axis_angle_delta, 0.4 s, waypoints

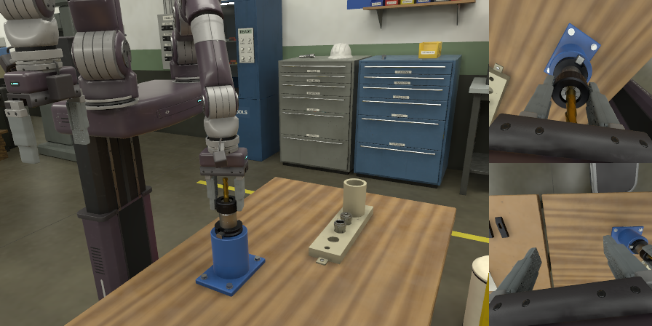R 166 -443 374, 0 1 -100, 0 100 1, 94. L 342 -189 180, 1 0 -100, -98 -20 0, 49. Base. Camera 693 -882 538, -38 87 -32, 92 39 -5

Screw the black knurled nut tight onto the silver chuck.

right position: 0.0 0.0 0.0
left position: 0.0 0.0 0.0; rotation: 0.00 -0.01 -1.00 47.9; gripper: 3.9
base: 0.0 0.0 0.0
